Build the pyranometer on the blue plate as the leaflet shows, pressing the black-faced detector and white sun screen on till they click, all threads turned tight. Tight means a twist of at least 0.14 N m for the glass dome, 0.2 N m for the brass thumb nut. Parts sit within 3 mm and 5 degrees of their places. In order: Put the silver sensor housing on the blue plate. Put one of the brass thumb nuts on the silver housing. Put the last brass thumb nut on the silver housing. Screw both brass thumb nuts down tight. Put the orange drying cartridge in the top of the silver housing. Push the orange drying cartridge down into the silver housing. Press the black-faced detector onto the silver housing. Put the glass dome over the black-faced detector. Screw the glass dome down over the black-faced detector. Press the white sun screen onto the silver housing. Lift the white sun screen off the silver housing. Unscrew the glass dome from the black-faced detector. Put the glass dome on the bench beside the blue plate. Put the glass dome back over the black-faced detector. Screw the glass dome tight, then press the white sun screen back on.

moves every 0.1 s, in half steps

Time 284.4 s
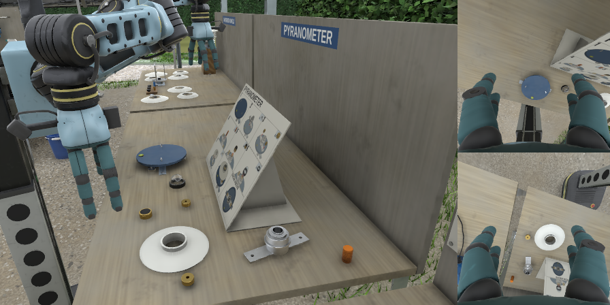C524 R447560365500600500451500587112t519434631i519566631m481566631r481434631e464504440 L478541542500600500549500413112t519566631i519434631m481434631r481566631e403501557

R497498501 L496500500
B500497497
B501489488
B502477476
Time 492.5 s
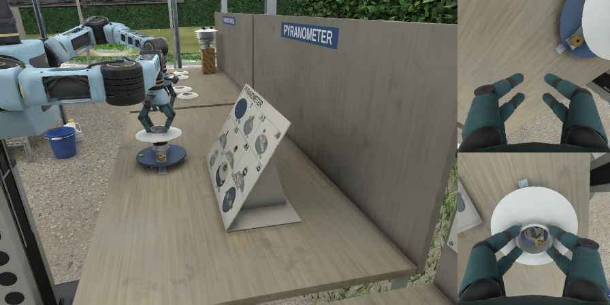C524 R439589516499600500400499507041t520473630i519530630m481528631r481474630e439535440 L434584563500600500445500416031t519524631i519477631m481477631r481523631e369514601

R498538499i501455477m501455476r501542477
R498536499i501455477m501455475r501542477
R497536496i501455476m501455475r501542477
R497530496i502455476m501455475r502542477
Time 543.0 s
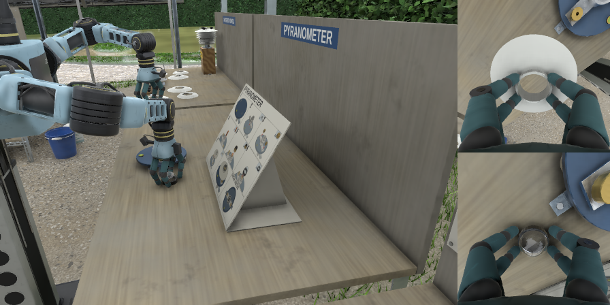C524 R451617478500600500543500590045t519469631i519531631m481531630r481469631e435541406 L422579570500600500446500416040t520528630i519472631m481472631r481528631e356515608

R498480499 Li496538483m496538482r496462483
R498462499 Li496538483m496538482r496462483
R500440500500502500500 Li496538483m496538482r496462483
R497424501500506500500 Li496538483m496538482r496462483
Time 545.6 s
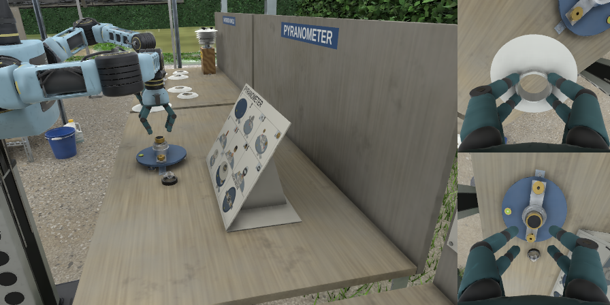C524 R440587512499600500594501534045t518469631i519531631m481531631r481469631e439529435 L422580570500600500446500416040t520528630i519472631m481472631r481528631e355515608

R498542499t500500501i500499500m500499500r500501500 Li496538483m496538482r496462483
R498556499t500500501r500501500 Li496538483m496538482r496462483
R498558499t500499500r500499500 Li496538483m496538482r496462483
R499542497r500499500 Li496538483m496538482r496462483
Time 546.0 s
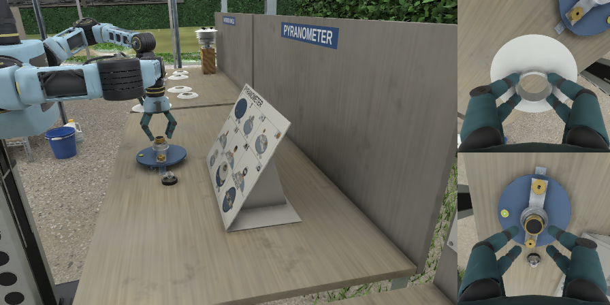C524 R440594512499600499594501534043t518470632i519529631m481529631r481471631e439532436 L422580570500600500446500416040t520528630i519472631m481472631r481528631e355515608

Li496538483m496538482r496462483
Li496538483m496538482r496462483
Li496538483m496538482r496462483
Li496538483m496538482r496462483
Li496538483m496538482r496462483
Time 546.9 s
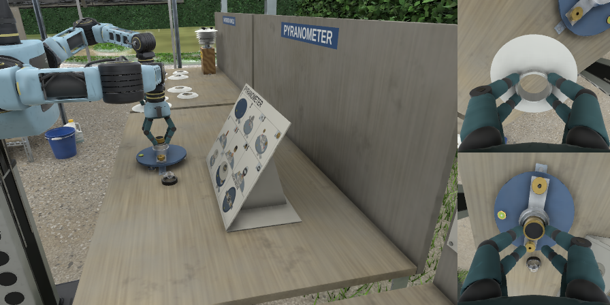C524 R440598512499600500594501534029t518478632i519523632m481519631r481481631e439533436 L422580570500600500446500416040t520528630i519472631m481472631r481528631e355515608

Rt500514494i500475490m500479491r500521491 Li496538483m496538482r496462483
Rt500523488i500463479m500469481r500530482 Li496538483m496538482r496462483
Rt500524489i500462479m500473484r500526484 Li496538483m496538482r496462483
Rt500527488i500460477m500479487r500521487 Li496538483m496538482r496462483
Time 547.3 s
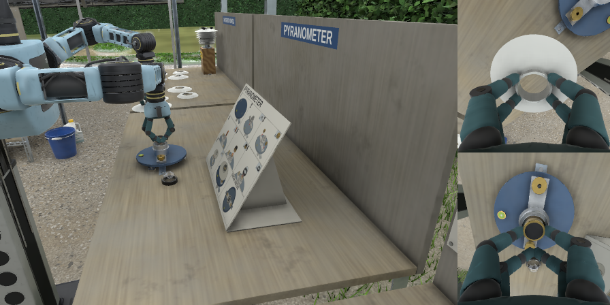C524 R440598512499600500594501534025t518480630i519521631m481505625r481495625e439533436 L422580570500600500446500416040t520528630i519472631m481472631r481528631e356515608

Rt500526489 Li496538483m496538482r496462483
Li496538483m496538482r496462483
Li496538483m496538482r496462483
Li496538483m496538482r496462483
R499494497 Li496538483m496538482r496462483
R499478497 Li496538483m496538482r496462483
R499460497 Li496538483m496538482r496462483
R498446499 Li496538483m496538482r496462483
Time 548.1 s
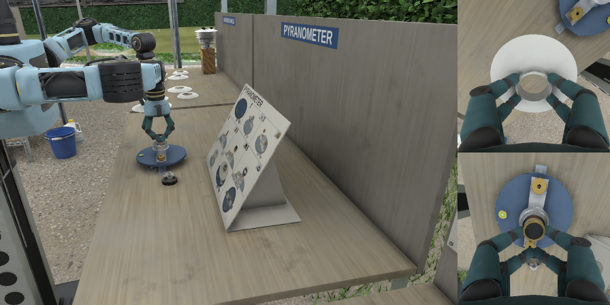C524 R440595512499600500594501534025t518480630i519521631m481505626r481495625e439532436 L422580570500600500446500416040t520528630i519472631m481472631r481528631e355515608

R497446496 Li496538483m496538482r496462483
R496460498 Li496538483m496538482r496462483
R499476497 Li496538483m496538482r496462483
Li496538483m496538482r496462483
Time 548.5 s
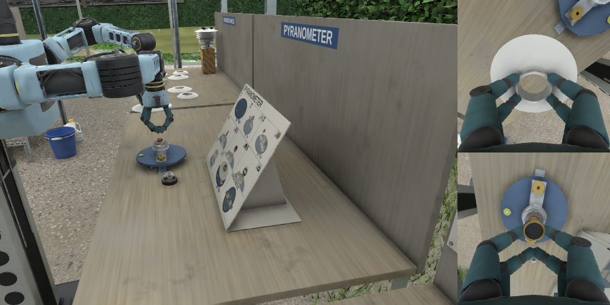C524 R440588512499600500594501534025t518480630i519521631m481505626r481495625e439529436 L422580570500600500446500416040t520528630i519472631m481472631r481528631e355515608

Li496538483m496538482r496462483
Li496538483m496538482r496462483
Li496538483m496538482r496462483
R497502496t500529487i500456472m500475483r500524483 Li496538483m496538482r496462483
R497516496504502497500t500531485i500454468m500473480r500527480 Li496538483m496538482r496462483
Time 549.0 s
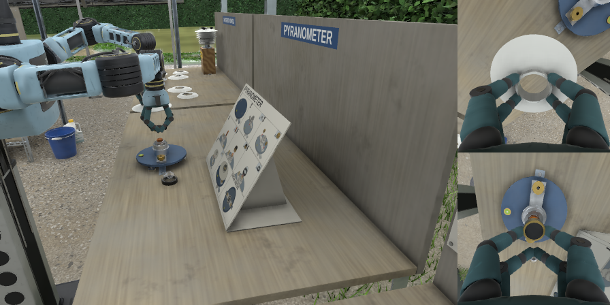C524 R440588512499600500594501534025t518480630i519521631m481505626r481495625e439529436 L422580570500600500446500416040t520528630i519472631m481472631r481528631e355515608

R496532494506502496500i500453467m500472479 Li496538483m496538482r496462483
R496546494i500454468m500473480 Li496538483m496538482r496462483
R498550495504500497500i500454469 Li496538483m496538482r496462483
R497542496t501530485r500526481 Li496538483m496538482r496462483
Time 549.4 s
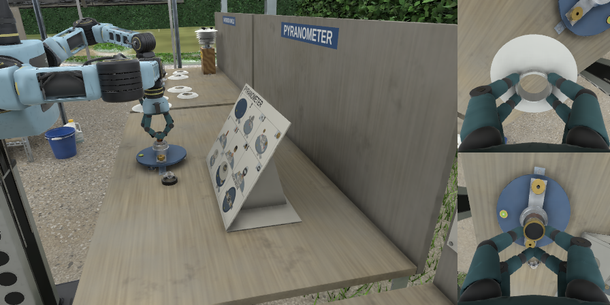C524 R440595512501600502594499533025t518480630i519521631m481505626r481495625e440532434 L422579570500600500446500416040t520528630i519472631m481472631r481528631e355515608

R497534496 Li495538483m496538482r496462483
R497526496 Li495538483m496538482r495462483
R499522497 Li495538483m496538482r495462483
R499520497t499529486m500474481 Li495538483m496538482r495462483
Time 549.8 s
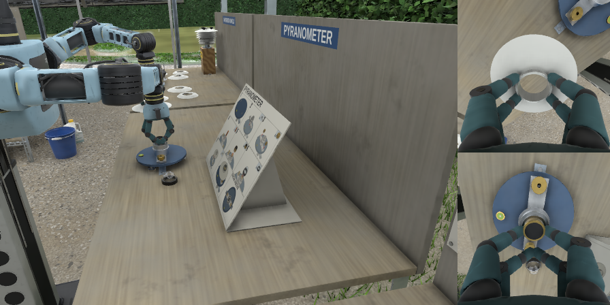C524 R440599512501600502594498533025t519480630i519521631m481505626r481495625e440534434 L421579570500600500446500416040t520528630i519472631m481472631r481528631e355515608

R499522497 Li495538483m496538482r495462483
R499524497 Li495538483m496538482r495462483
R499528497t500531484m500473480 Li495538483m496538482r495462483
R499528497m500473479r500527480 Li495538483m496538482r495462483
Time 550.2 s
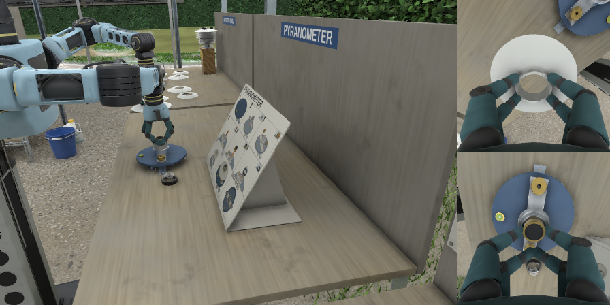C524 R440599512501600504594497533024t518480630i519521631m481505626r481495625e440535434 L421579570500600500446500416040t520528630i519472631m481472631r481528631e356515607

R499530497 Li495538483m496538482r495462483
Rt500532483i500453468m500472478r500528478 Li495538483m496538482r495462483
R499530497i500452466m500471476r500529477 Li495538483m495538482r495462483
Rt500533482i500451465m500470475r500530476 Li495538483m495538482r495462483
Ri500451464m500469474r500531475 Li495538483m495538482r495462483
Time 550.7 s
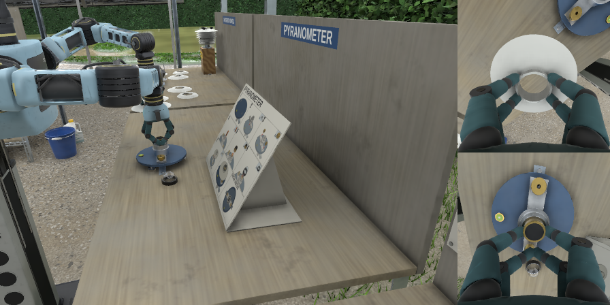C524 R440599512501600505594497533024t518481629i519521630m481505626r481495625e440535433 L421579570500600500446500416040t520528630i519472631m481472631r481528631e356515607

Rt500534481i500450463r500531474 Li495538483m495538482r495462483
Rm500468473r500532474 Li495538483m495538482r495462483
Li495538483m495538482r495462483
Li495538483m495538482r495462483
R499528497 Li495538483m495538482r495462483
R499522497 Li495538483m495538482r495462483
R499514497 Li495538483m495538482r495462483
R499508497 Li495538483m495538482r495462483
R499502497 Li495538483m495538482r495462483
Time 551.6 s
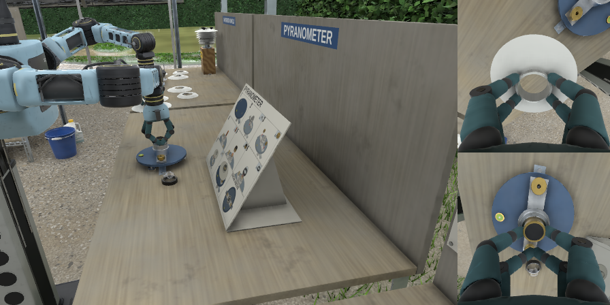C524 R440599512501600504594498533024t518481629i519521630m481505626r481495625e440535433 L421580570500600500446500416040t520528630i519472631m481472631r481528631e356515607

R499498497 Li495538483m495538482r495462483
R499496497 Li495538483m495538482r495462483
R499496497 Li495538483m495538482r495462483
R499496497 Li495538483m495538482r495462483
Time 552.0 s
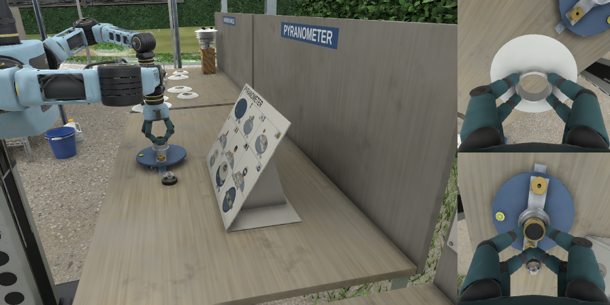C524 R440599512501600503594498533024t518481629i519521630m481505626r481495625e440535434 L422579570500600500446500416040t520528630i519472631m481472631r481528631e356515607

Rm500469474r500531474 Li495538483m495538482r495462483
Ri500451464r500531475 Li495538484m495538482r495462483
Li495538484m495538482r495462483
Li495538483m495538482r495462483
Rt500533482i500451465m500470475r500530476 Li495538483m495538482r495462483
Li495538483m495538482r495462483
Rt500526488i500460477m500476483r500524483 Li495538483m495538482r495462483
Rt500509497i500485495m500491495r500509495 Li495538483m495538482r495462483
Rt500499500i500501500m500501500r500499500 Li495538483m495538482r495462483
Rt500497500i500503500m500503500r500497500 Li495538483m495538482r495462483
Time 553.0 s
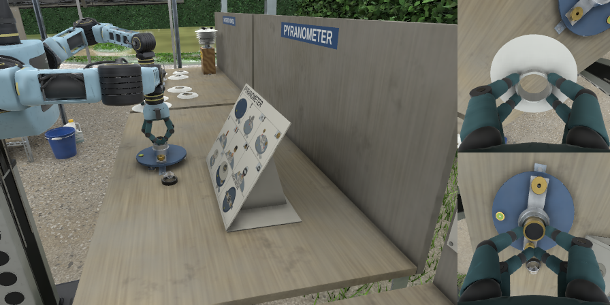C524 R440599512501600502594498533027t518479630i519523631m481506626r481494626e440534434 L422579570500600500446500416040t520528630i519472631m481472631r481528631e355515608

Rt500496500i500505500m500504500r500496500 Li495538484m495538482r495462483
Rt500489500i500510500m500518503r500482503 Li495538484m495538482r495462483
Rt500489501i500508500m500520504r500480504 Li495538483m495538482r495462483
Rt500495501i500504500m500517504r500483504 Li495538483m495538482r495462483
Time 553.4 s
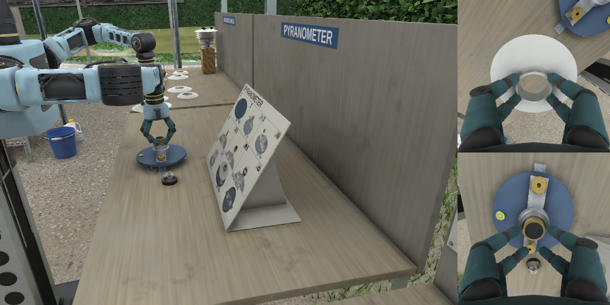C524 R440599512501600502594498533046t518469630i519531631m481520629r481480629e440534434 L422579570500600500446500416040t520528630i519472631m481472631r481528631e356515608

Rm500510502r500490502 Li495538483m495538482r495462483
Rm500506501r500494501 Li495538483m495538482r495462483
R497496496 Li495538484m495538482r495462483
R497480496 Li495538484m495538482r495462483
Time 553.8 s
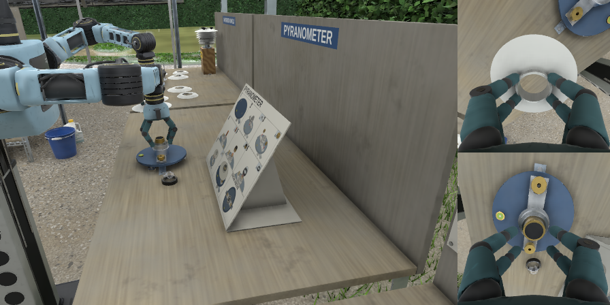C524 R440599512501600502594498533047t518469631i519532631m481530631r481470631e440534434 L422579570500600500446500416040t520528630i519472631m481472631r481528631e355515608

R500462496 Li495538483m495538482r495462483
R502448487 Li495538483m495538482r495462483
R507444477497500501500 Li495538483m495538482r495462483
R514456453 Li495538484m495538482r495462483
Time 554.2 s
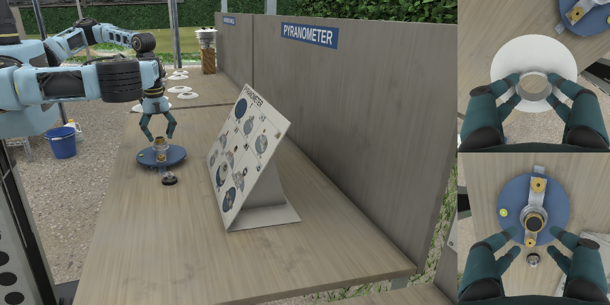C524 R440592510501600502594498533047t518469631i519532631m481530631r481470631e440531433 L422580570500600500446500416040t520528630i519472631m481472631r481528631e355515608

R524474427 Li495538484m495538482r495462483
R534496399 Li495538483m495538482r495462483
R540512377e486500391 Li495538483m495538482r495462483
R543522370 Li495538483m495538482r495462483
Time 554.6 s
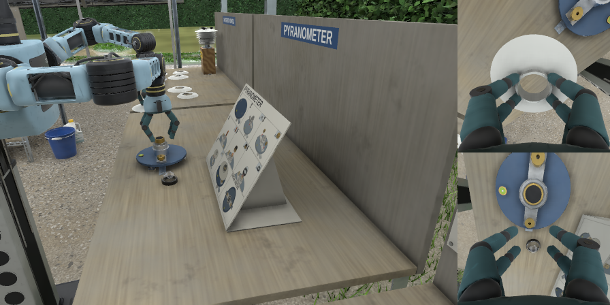C524 R445590498501600501594499533047t518469631i519532631m481530631r481470631e439530420 L422580570500600500446500416040t520528630i519472631m481472631r481528631e355515608

R541530375497500501500 Li495538483m495538481r495462483
R531542399 Li495538483m495538481r495462483
R521556426 Li495538484m495538482r495462483
R513560455497500501500 Li495538483m495538482r495462483
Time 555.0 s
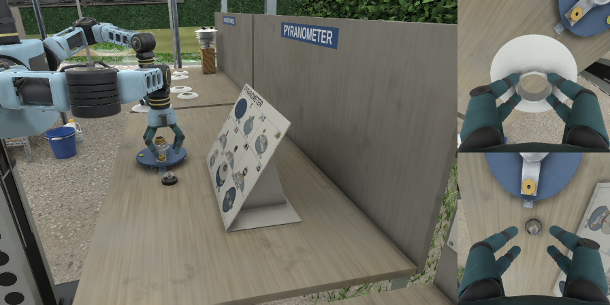C524 R451596481500600501594500533047t518469631i519532631m481530631r481470631e435532406 L422579570500600500446500416040t520528630i519472631m481472631r481528631e355515608

R504558478 Li495538483m495538482r495462483
R501540489 Li495538483m495538481r495462483
Li495538483m495538481r495462483
Li495538484m495538482r495462483
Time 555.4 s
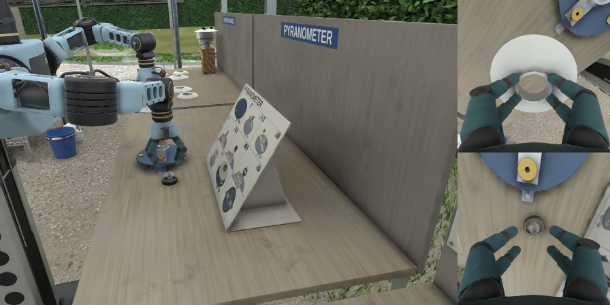C524 R452603478500600500594500533047t518469631i519532631m481530631r481470631e434535404 L422580570500600500446500416040t520528630i519472631m481472631r481528631e356515608

Li495538483m495538482r495462483
R498500499 Li495538483m495538482r495462483
Li495538483m495538481r495462483
Li495538483m495538481r495462483
Li495538484m495538482r495462483
Li495538484m495538482r495462483
R497498501 Li495538483m495538482r495462483
Li495538483m495538482r495462483
Li495538483m495538481r495462483
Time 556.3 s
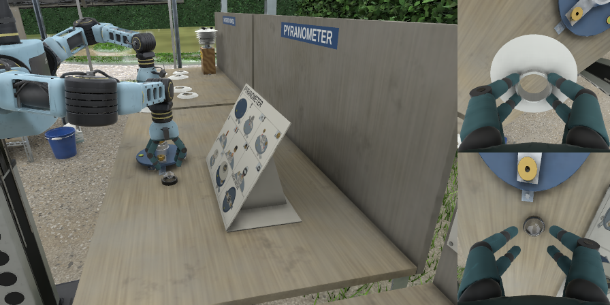C524 R451603478500600500594500533047t518469631i519532631m481530631r481470631e434535404 L422579570500600500446500416040t520528630i519472631m481472631r481528631e356515608

Li495538483m495538481r495462483
R498500499 Li495538484m495538482r495462483
Li495538484m495538482r495462483
Li495538483m495538482r495462483
R498494499t501498500i500502500m500503500r500497500 Li495538483m495538482r495462483
R498482499 Li495538483m495538481r495462483
Li495538483m495538481r495462483
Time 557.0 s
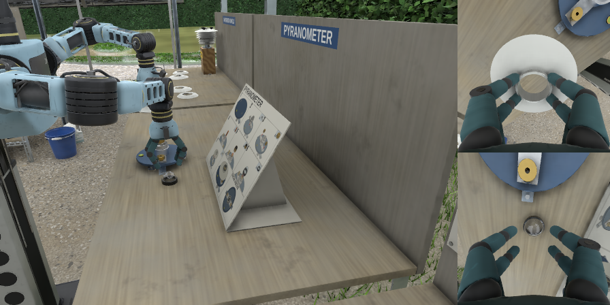C524 R451602478500600500594500533050t519467631i519533631m481532631r481468631e434535404 L422579570500600500446500416040t520528630i519472631m481472631r481528631e356515608

R498498499t500499500 Li495538484m495538482r495462483
R498512499 Li495538484m495538482r495462483
Li495538483m495538482r495462483
Li495538483m495538481r495462483
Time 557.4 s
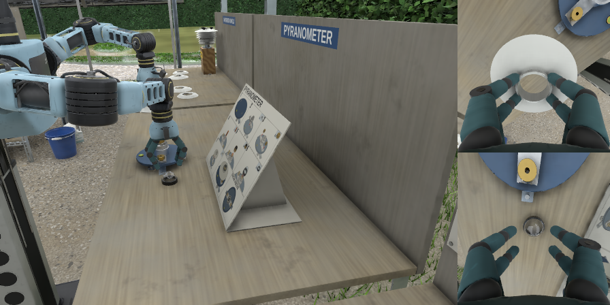C524 R452603478500600500594500533050t519467631i519533631m481533631r481467631e434535404 L422579570500600500446500416040t520528630i519472631m481472631r481528631e356515608

Li495538483m495538481r495462483
Li495538484m495538482r495462483
Li495538484m495538482r495462483
Li495538483m495538482r495462483
R498508499 Li495538483m495538481r495462483
R498522499 Li495538483m495538481r495462483
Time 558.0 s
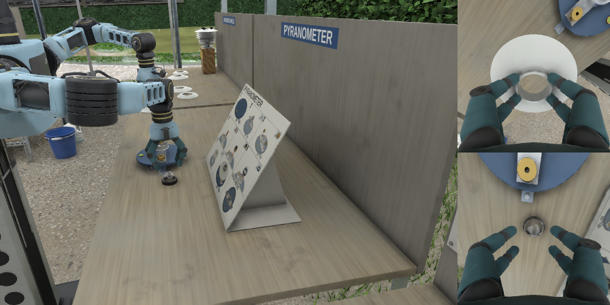C524 R451604478500600500594500533050t519467631i519533631m481533631r481467631e434535404 L422579570500600500446500416040t520528630i519472631m481472631r481528631e356515608

R498542499 Li495538484m495538482r495462483
R496560498 Li495538484m495538482r495462483
R496566498 Li495538483m495538481r495462483
R497560496500500500500 Li495538483m495538481r495462483
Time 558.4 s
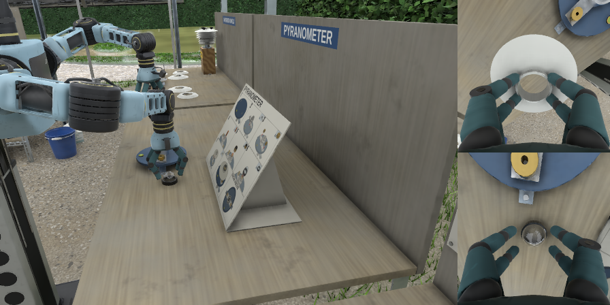C524 R451613478500600500594500533051t519467631i519533631m481533631r481467631e435539405 L422579570500600500446500416040t520528630i519472631m481472631r481528631e356515608

R499544497 Li495538483m495538482r495462483
R498526499 Li495538484m495538482r495462483
Li495538484m495538482r495462483
Li495538483m495538481r495462483
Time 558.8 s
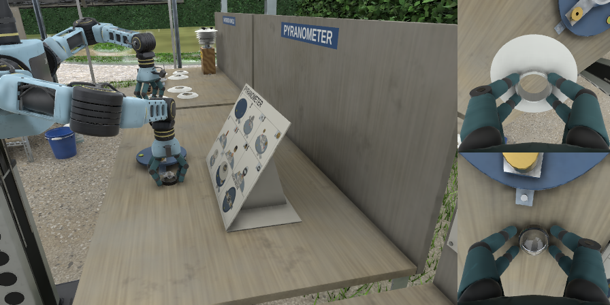C524 R451617478499600500594501533051t519467631i519533631m481533631r481467631e435541406 L422579570500600500446500416040t520528630i519472631m481472631r481528631e356515608

Li495538483m495538481r495462483
Li495538483m495538481r495462483
Li495538484m495538482r495462483
Rt500505500i500495500m500495500r500505500 Li495538484m495538482r495462483
Li495538483m495538481r495462483
Rt500505500i500495500m500495500 Li495538483m495538481r495462483
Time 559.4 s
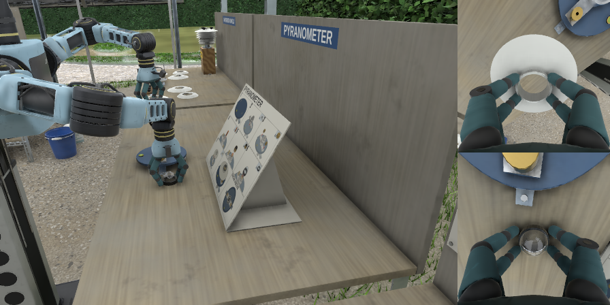C524 R451617478500600500594500533043t519471631i519530631m481530631r481470631e435541406 L422579570500600500446500416040t520528630i519472631m481472631r481528631e356515608

Rt500505500i500495500m500495500r500504500 Li495538483m495538481r495462483
Rt500505500i500495500m500495500r500504500 Li495538484m495538482r495462483
Rt500505500i500495500m500495500r500504500 Li495538484m495538482r495462483
Rt500502500i500495500m500495500r500504500 Li495538483m495538481r495462483
Rt500499500i500501500m500501500r500501500 Li495538483m495538481r495462483
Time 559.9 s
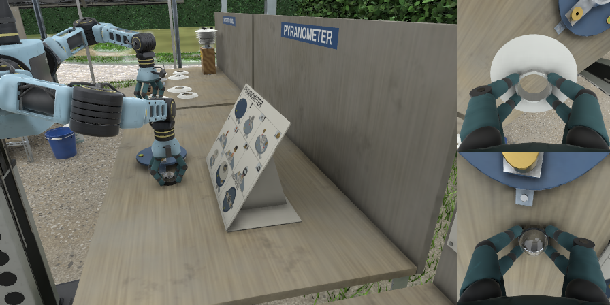C524 R451617478500600500594500533034t519475631i519525631m481525631r481474631e435541406 L422579570500600500446500416040t520528630i519472631m481472631r481528631e356515608

Rt500510497i500486496m500486496r500514496 Li495538483m495538481r495462483
Rt500520493i500471488m500471488r500528489 Li495538484m495538482r495462483
Rt500521492i500470487m500469487r500529488 Li495538484m495538482r495462483
Rt500518494i500473489m500472489r500526490 Li495538483m495538481r495462483
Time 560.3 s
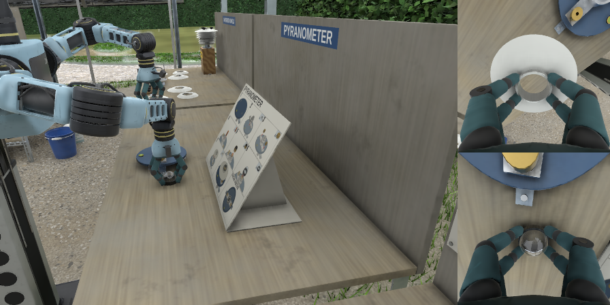C524 R451617478500600500594500533029t519478630i519523630m481523631r481477630e435541406 L422579570500600500446500416040t520528630i519472631m481472631r481528631e356515608

Rt499517494m500473489 Li495538483m495538481r495462483
Li495538483m495538481r495462483
Li495538484m495538482r495462483
Li495538484m495538482r495462483
Li494538483m495538481r495462483
Li494538483m495538481r494462483
R498488499 Li494538483m495538481r494462483
R498470499500498500500 Li494538483m495538481r494462483
R497446501500492500500 Li494538483m495538481r494462483
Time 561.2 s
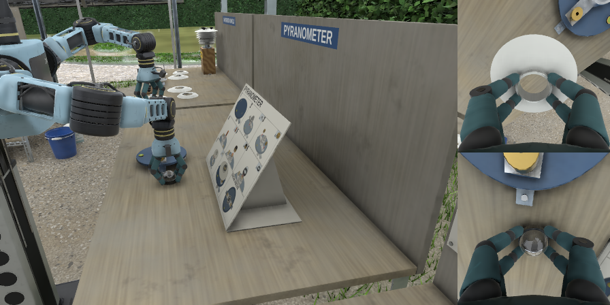C524 R451616478500600500594501533029t519478630i519523631m481523631r481477630e435541406 L422579570500600500446500416040t520528630i519472631m481472631r481528631e356515608

R495422506500480500500e504462502 Li494538483m495538481r494462483
R491404518500466500500 Li494538483m495538481r494462483
R487394536500454500500t499518493i500471487m500471487r500528488 Li494538483m495538481r494462483
R479394557499442502500t499521492i500468485m500468485r500531486 Li494538483m495538481r494462483
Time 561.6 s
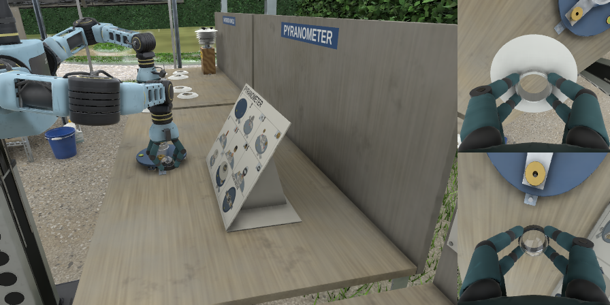C524 R451603480500600500589500546029t519478630i519523630m481523631r481477630e435535406 L422579570500600500446500416040t520528630i519472631m481472631r481528631e356515608

R471404577499434502500t499523491i500465482m500464482r500534483 Li494538483m495538481r494462483
R467416591499430502500t499524490i500463481m500463480r500536482 Li494538483m495538481r494462483
R463426598500428500500 Li494538483m495538481r494462483
R464428601502430501500 Li494538483m495538481r494462483
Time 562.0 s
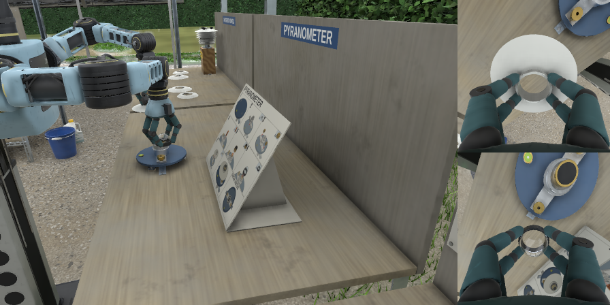C524 R447589493499600499567501575029t519478630i519523630m481523631r481477630e438529418 L422580570500600500446500416040t520528630i519472631m481472631r481528631e356515608

R463430600502430501500 Li494538483m495538481r494462483
R464438596502438501500 Li494538483m495538481r494462483
R465450590502448501500 Li494538483m494538481r494462483
R470474575502460501500 Li494538483m494538481r494462483
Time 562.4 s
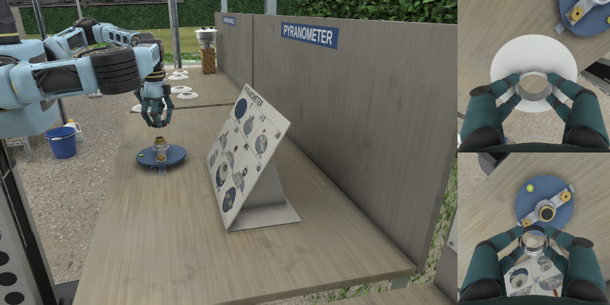C524 R441579509499600499537501593029t519478630i519523630m481523630r481477630e439526433 L422580570500600500446500416040t520528630i519472631m481472631r481528631e356515608

R477502556500472500500 Li494538483m494538481r494462483
R486526533500480500500 Li494538483m494538481r494462483
R492540516 Li494538483m494538481r494462483
R496538505 Li494538483m494538481r494462483
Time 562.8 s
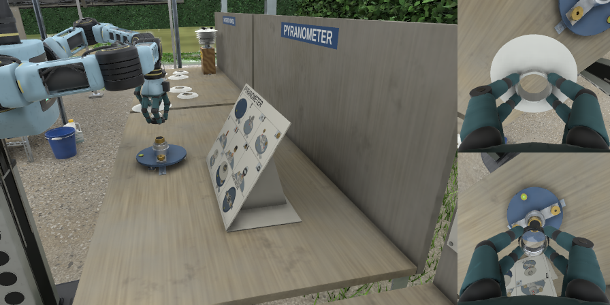C524 R439581516499600498525502597029t519478630i519523630m481523630r481477630e439527440 L422580570500600500446500416040t520528630i519472631m481472631r481528631e356515608

R498526499 Li494538483m494538481r494462483
Li494538483m494538481r494462483
Li494538483m494538481r494462483
Li494538483m494538481r494462483
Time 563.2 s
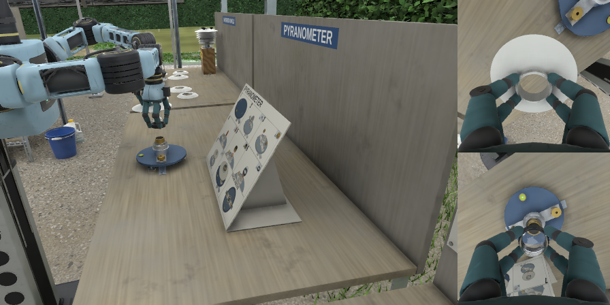C524 R439584517499600499524502597029t519478630i519523630m481523630r481477630e439528441 L422580570500600500446500416040t520528630i519472631m481472631r481528631e356515608

Li494538483m494538481r494462483
Li494538483m494538481r494462483
Li494538483m494538481r494462483
Li494538483m494538481r494462483
Li494538483m494538481r494462483
R498500495 Li494538483m494538481r494462483
Li494538483m494538481r494462483
Li494538483m494538481r494462483
Li494538483m494538481r494462483
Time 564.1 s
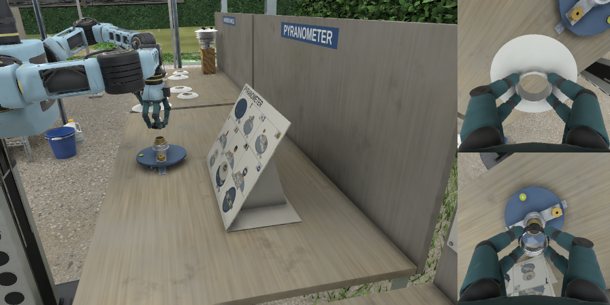C524 R439585516499600499524501597029t519478630i519523630m481523630r481477630e439528440 L422580570500600500446500416040t520528630i519472631m481472631r481528631e356515608

Li494538483m494538481r494462483
Li494538483m494538481r494462483
R498502499 Li494538483m494538481r494462483
R498518499 Li494538483m494538481r494462483
R498536499 Li494538483m494538481r494462483
R499552497501500498500 Li494538483m494538481r494462483
